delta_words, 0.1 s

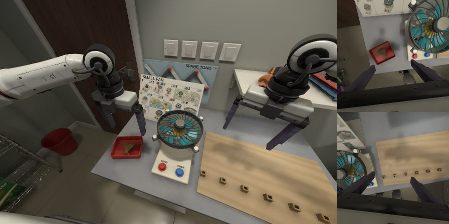R 272 322 235, -1 100 1, 80 1 -60, 128. L -164 350 288, 0 100 1, 96 0 -28, 128. Base. Head 10 42. Camera 586, 0 67 74, 100 0 0

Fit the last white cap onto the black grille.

R right 21 down 5 near 35 tipnear 1 ccw 5 tipright 1 L left 24 up 8 near 1 ccw 9 B500500500 E501500
